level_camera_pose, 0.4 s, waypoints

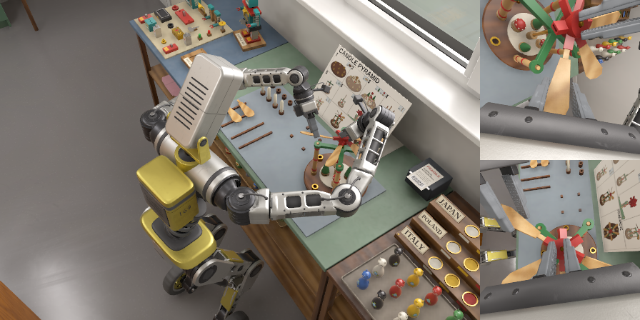R 318 1223 1085, -36 82 45, 77 0 63, 14. L 216 1230 1095, 29 80 -53, 7 -57 -82, 36. Base. Camera 1508, -3 78 62, 100 4 0
R579806521464582545577500563014 L554808524529580447507443418036 B500500500

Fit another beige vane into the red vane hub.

R579806521464582545578500563013 L556810522545575452508443418026
